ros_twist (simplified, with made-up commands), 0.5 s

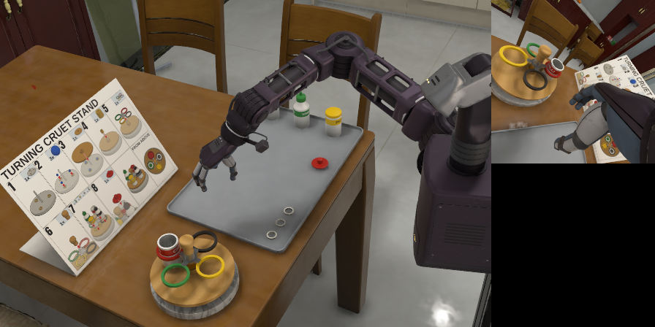R 563 -108 955, 4 -6 -100, 85 53 1, 58, tips 12 4 105, 20 75 106, 5 75 105, -8 33 56, -18 33 50. Base. Camera 196 894 1901, 22 -73 -65, -97 -21 -9

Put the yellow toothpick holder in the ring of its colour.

twist: {linear: {x: -0.112, y: -0.205, z: -0.006}, angular: {x: -0.09, y: -0.06, z: -0.02}}
gripper: {position: 0.058}
thumb: {thumb_x: 0.000, thumb_y: 0.000, thumb_z: 0.000}
index: {index_x: 0.000, index_y: 0.000, index_z: 0.000}
middle: {middle_x: 0.000, middle_y: 0.000, middle_z: 0.000}
ring: {ring_x: 0.000, ring_y: 0.000, ring_z: 0.000}
little: {little_x: 0.000, little_y: 0.000, little_z: 0.000}
cmd_vel: {linear: {x: 0.000, y: 0.000}, angular: {z: 0.000}}
